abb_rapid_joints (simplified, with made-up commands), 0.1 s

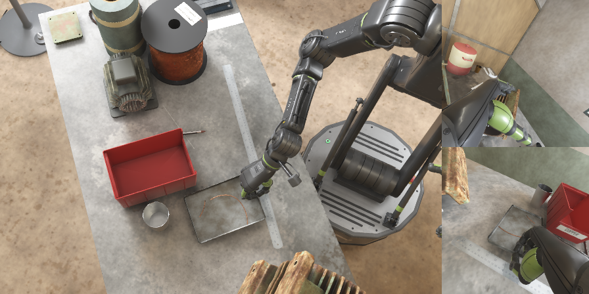R joints -11 29 -2 103 8 -58 66, 409 -352 40, 15 27 -95, 70 -71 -9, 0, tips 18 40 106, 19 55 107, 7 44 64, -10 41 57, -22 41 52. L joints 72 21 -58 141 20 -96 139, 408 -48 551, 40 -86 -31, -91 -41 -4, 96, tips 15 12 123, 21 -106 124, 4 -106 125, -13 -107 122, -28 -104 102. Torso joints 454. Camera 784 -346 1355, -33 -12 -94, -44 90 4
T_ROB_R: MoveAbsJ [-11.3,28.8,-2.2,102.6,8.3,-58.4,65.5], v10, fine, tool0;
T_ROB_R: g_MoveTo 0.0;
T_ROB_R: Set_thumb [17.6,40.4,106.1];
T_ROB_R: Set_index [18.8,54.8,107.5];
T_ROB_R: Set_middle [6.5,43.7,64.1];
T_ROB_R: Set_ring [-9.7,40.6,57.3];
T_ROB_R: Set_little [-21.6,40.9,51.8];
T_ROB_L: MoveAbsJ [72.0,21.3,-57.9,141.0,19.9,-96.4,138.8], v10, fine, tool0;
T_ROB_L: g_MoveTo 96.0;
T_ROB_L: Set_thumb [15.0,12.0,123.1];
T_ROB_L: Set_index [21.1,-105.6,124.2];
T_ROB_L: Set_middle [4.0,-106.2,125.3];
T_ROB_L: Set_ring [-12.6,-106.9,121.5];
T_ROB_L: Set_little [-28.1,-104.4,102.2];
Set_torso [454.3];

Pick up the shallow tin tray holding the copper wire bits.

T_ROB_R: MoveAbsJ [-8.5,32.7,-0.7,104.4,19.5,-66.5,62.9], v200, fine, tool0;
T_ROB_R: Set_thumb [19.6,48.4,101.0];
T_ROB_R: Set_index [20.8,46.8,102.5];
T_ROB_R: Set_middle [6.5,44.8,62.8];
T_ROB_R: Set_ring [-9.7,40.7,57.1];
T_ROB_R: Set_little [-21.6,41.7,51.2];
T_ROB_L: MoveAbsJ [72.0,21.3,-57.9,141.1,19.9,-96.5,138.8], v10, fine, tool0;
